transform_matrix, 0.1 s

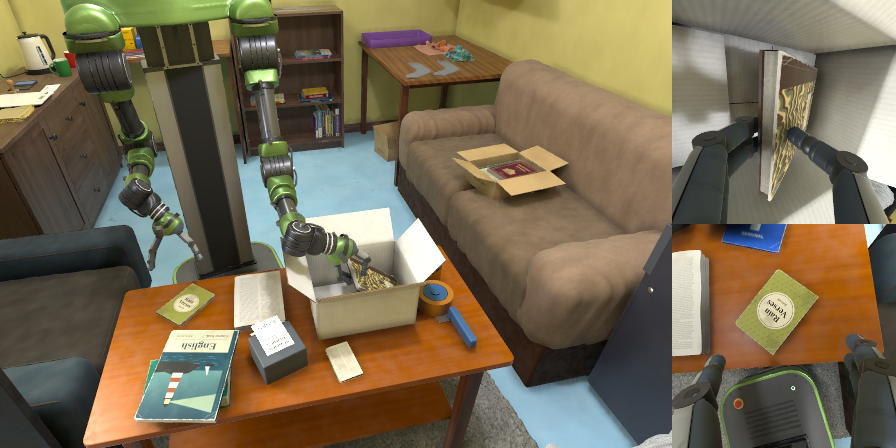R 329 -177 113, 42 -5 -91, -21 -98 -4, 126, tips 0 -75 146, 12 74 147, -12 74 147. L 642 311 129, 10 48 -87, 18 85 50, 15, tips 0 12 143, 12 -21 146, -12 -21 145. Base. Camera 1460 -109 956, -75 32 -58, 40 92 -2
right matrix: 0.885 -0.208 0.416 0.329 -0.204 -0.977 -0.053 -0.177 0.418 -0.038 -0.908 0.113; gripper: 0.126; thumb: 0.000 -0.075 0.146; index: 0.012 0.074 0.147; middle: -0.012 0.074 0.147
left matrix: -0.978 0.184 0.102 0.642 0.211 0.849 0.485 0.311 0.002 0.496 -0.869 0.129; gripper: 0.015; thumb: 0.000 0.012 0.143; index: 0.012 -0.021 0.146; middle: -0.012 -0.021 0.145
base: 0.000 0.000 0.000

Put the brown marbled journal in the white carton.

right matrix: 0.885 -0.208 0.417 0.329 -0.204 -0.977 -0.054 -0.177 0.419 -0.038 -0.907 0.114; middle: -0.012 0.074 0.146
left matrix: -0.976 0.196 0.100 0.639 0.219 0.871 0.439 0.299 -0.001 0.451 -0.893 0.119; gripper: 0.022; thumb: 0.000 0.018 0.144; index: 0.012 -0.024 0.146; middle: -0.012 -0.024 0.145
